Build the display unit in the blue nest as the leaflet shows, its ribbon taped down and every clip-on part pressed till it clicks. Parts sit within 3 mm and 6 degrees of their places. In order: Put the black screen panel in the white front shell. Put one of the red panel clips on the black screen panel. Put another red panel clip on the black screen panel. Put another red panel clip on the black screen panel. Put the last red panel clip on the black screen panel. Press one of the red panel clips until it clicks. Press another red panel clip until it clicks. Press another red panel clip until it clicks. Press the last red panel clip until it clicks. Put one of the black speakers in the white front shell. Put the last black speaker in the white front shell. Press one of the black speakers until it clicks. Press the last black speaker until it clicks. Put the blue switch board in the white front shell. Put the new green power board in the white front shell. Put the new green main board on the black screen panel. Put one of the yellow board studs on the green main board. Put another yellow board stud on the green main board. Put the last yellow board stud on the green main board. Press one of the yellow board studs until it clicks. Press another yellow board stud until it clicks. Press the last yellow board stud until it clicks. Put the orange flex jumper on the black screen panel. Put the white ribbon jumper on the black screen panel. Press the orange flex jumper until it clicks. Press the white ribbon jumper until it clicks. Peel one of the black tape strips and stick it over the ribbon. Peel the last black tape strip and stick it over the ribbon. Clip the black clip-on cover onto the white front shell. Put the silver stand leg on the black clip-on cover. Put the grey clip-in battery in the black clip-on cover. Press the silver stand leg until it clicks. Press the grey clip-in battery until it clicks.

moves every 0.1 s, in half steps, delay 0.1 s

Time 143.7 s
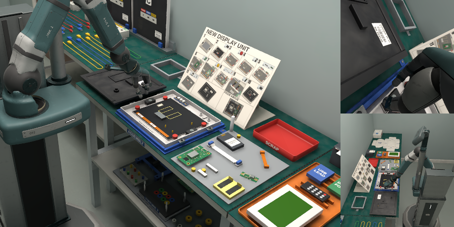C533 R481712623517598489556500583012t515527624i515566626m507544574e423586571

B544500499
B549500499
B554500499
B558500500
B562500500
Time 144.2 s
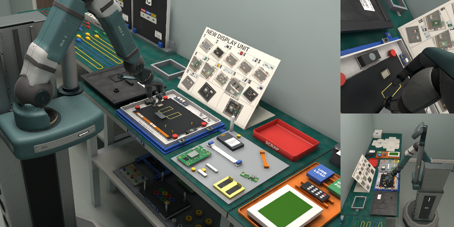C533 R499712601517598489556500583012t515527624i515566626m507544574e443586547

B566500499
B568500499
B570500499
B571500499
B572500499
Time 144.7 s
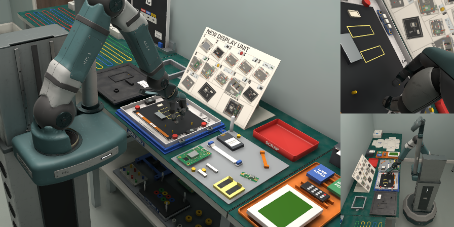C533 R522712571517598489556500583012t515527624i515566626m507544574e466586517

B571500500
B570500500
B568500499
B566500499
B562500499
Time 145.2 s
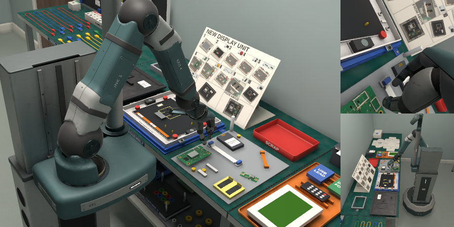C533 R545712540517598489556500583012t515527624i515566626m507544574e489586487

B559500500
B554500500
B549500500
B544500499
B538500499
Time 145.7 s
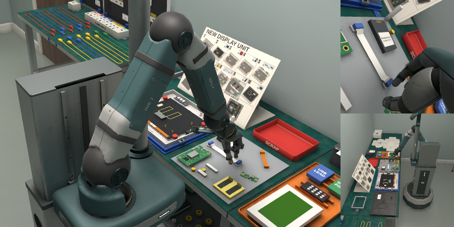C533 R564712516517598489557500583012t515527624i515566626m507544574e507586464

B531500500
B524500500
B518500500
B511500500
hold
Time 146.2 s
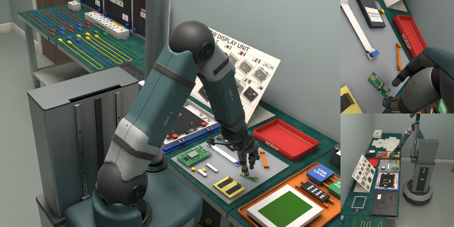C533 R573712505517598489557500582012t515527624i515566626m507544574e514586454

hold
hold
hold
R503504503
R514522519500498500500
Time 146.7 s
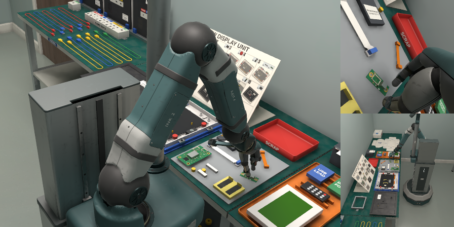C533 R573712505517598489557500582012t515527624i515566626m507544574e515586454

R524542532
R518544525500498500500
R505532509
R498516499
hold
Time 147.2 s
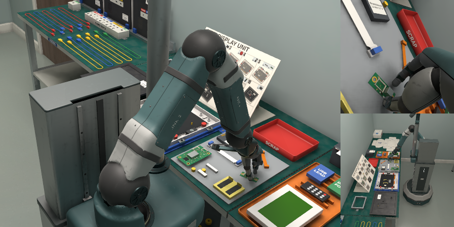C533 R576721509517598489556500583012t515527624i515566626m507544574e521593460

hold
Rt500505500i500494500
hold
Ri500493499
Rt500504500i501491499
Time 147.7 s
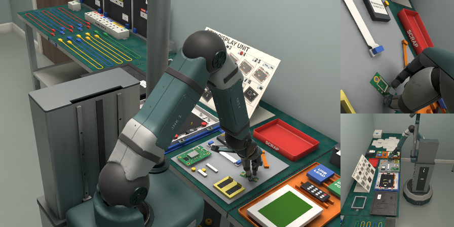C533 R576721510517598489556500583006t515532624i515562626m507544574e521593460

Rt500504500
Rt500504500i501494500
Rt501500500
Rt500503499i501493498m500500499
Rt501507497i502490496m500500497
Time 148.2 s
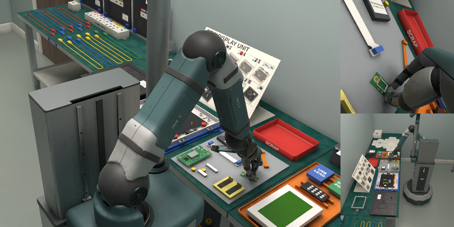C533 R576721510517598489556500583002t515533625i516558627m507544574e521593460

Rt501509497i502490496
R500500500t501510497i502490496m500500497
R500486500m500500497
R502470501t500508498i501491497m500500497
R519464506503504497500t500505499i500495499m500500497
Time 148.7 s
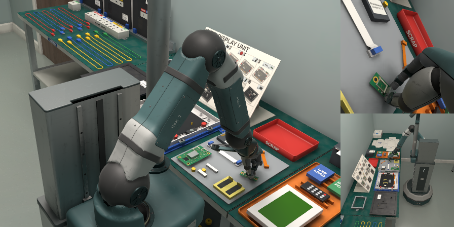C533 R576719510517598489556500583001t515534624i516556625m507544570e521592460

R540466513509506495500m500500497
R561460521512510492500i501495499
R574452525515512491500m500500499
R577450524515512489500m500500501
R572454524515510489500
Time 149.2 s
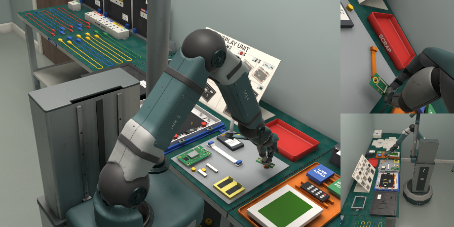C533 R593706516523597498562487577001t515534624i516557626m507544567e521591457

R559462518512508492500t501505499
R543472511509506495500
R522486505506504496500
hold
R500500500
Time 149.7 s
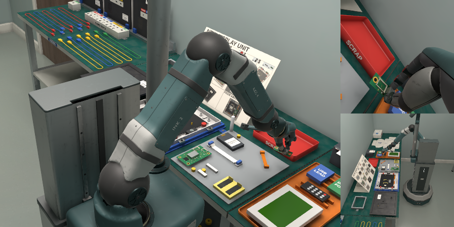C533 R603700519528596503566478572001t515534624i516557626m507544568e523592457

hold
hold
hold
R499500497
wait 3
B498500500
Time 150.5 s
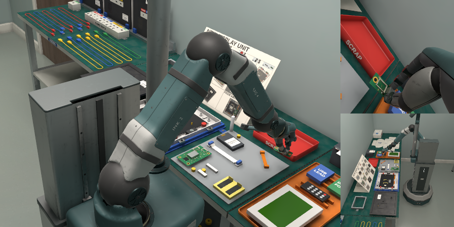C533 R603700519528596503565478572001t515534624i516557626m507544568e523592457

B493500500
B484500500
B476500500
B468500500
B461500500
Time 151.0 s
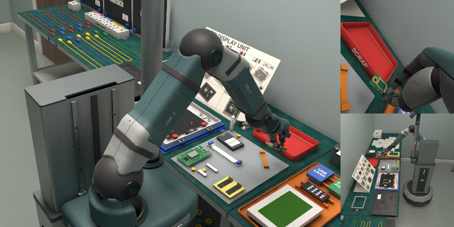C533 R598700525528596503565478572001t515534624i516557626m507544568e519592462

B454500500
B448500501
B443500501
B438500501
B435500500
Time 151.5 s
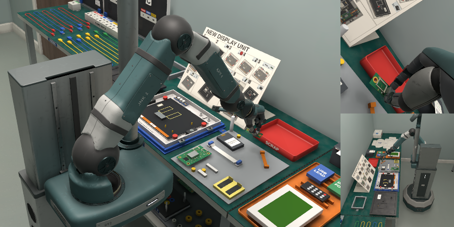C533 R579700550528596503565478573001t515534624i516557626m507544568e499592488

B432500500
B431500500
B430500501
B431500501
B432500500
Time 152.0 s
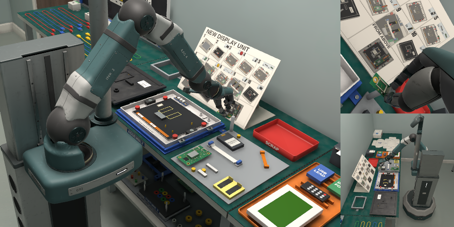C533 R556700580528596503565478573001t515534624i516557626m507544568e476592518

B434500500
B437500500
B442500501
B448500501
B453500500
